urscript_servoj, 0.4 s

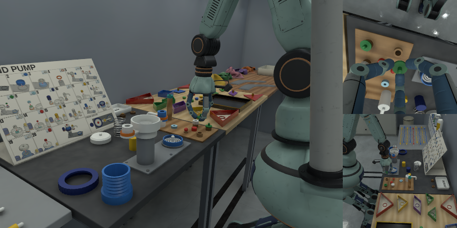R joints 15 8 138 6 24 -94, 280 -80 92, 0 0 -100, 27 96 0, 22, tips 0 -20 146, 17 10 146, -15 9 146. Torso joints 213. Base. Camera -79 701 376, 50 -81 -31, -84 -54 4
servoj([0.2542, 0.1333, 2.4134, 0.0980, 0.4231, -1.6414])
rq_move(216)
set_thumb([0.000, -0.020, 0.146])
set_index([0.017, 0.010, 0.146])
set_middle([-0.015, 0.009, 0.146])
set_torso([0.213])
set_base([0.000, 0.000, 0.0000])

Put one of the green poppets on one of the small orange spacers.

servoj([0.0294, -0.0417, 2.3554, 0.0069, 0.6563, -1.2429])
rq_move(243)
set_thumb([0.000, -0.012, 0.143])
set_index([0.008, 0.004, 0.141])
set_middle([-0.005, 0.003, 0.141])
set_base([0.000, 0.000, 0.0001])
